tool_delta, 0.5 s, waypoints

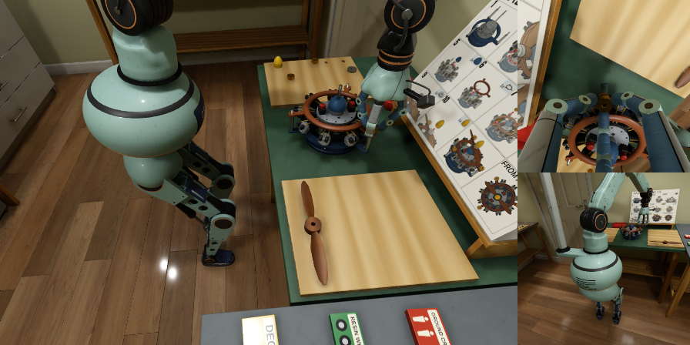R 241 433 522, 0 100 0, -100 0 -1, 24, tips 0 -19 146, 18 11 147, -17 10 146. Base. Camera 1342, -3 74 67, 100 4 0

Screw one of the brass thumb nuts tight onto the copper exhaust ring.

R500500498501499365516t500492500i506503500m493504501 B500500500
